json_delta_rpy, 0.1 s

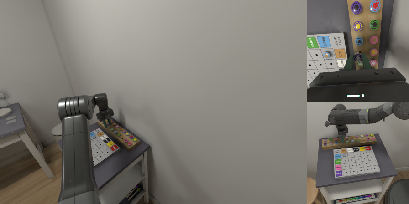R 650 -395 67, 0 0 -100, 1 -100 0, 25. Camera -107 -70 685, 58 -65 -49, -75 -67 0

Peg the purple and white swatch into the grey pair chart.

{"arm": {"position": {"x": -3.1, "y": 20.7, "z": 2.1}, "grip": 0.00}}
